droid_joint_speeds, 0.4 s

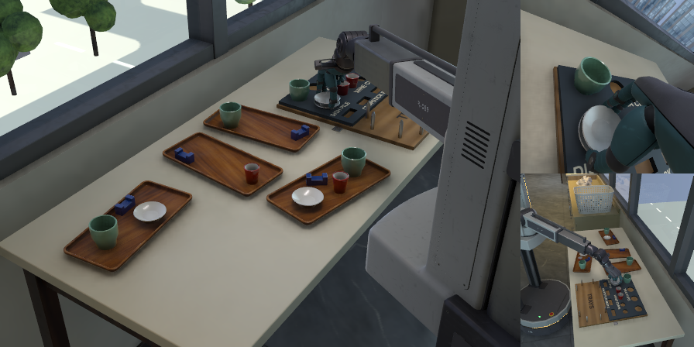R joints 17 80 206 4 -43 -3, 812 -201 868, 2 3 -100, 97 -26 1, 62, tips 15 9 122, 24 87 123, 6 85 123, -8 28 64, -17 31 56. Torso joints 680. Base. Camera -565 811 1755, 72 -42 -56, -51 -86 -2

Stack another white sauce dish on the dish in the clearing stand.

[0.00, 0.00, 0.002, 0.00, 0.00, 0.00, 0.29, -0.002, -0.021, 0.000, 0.001, 0.011, -0.003, 0.000, 0.017, 0.000, 0.000, 0.001, 0.001, 0.000, 0.000, 0.000, 0.000, 0.000, 0.000, 0.000]
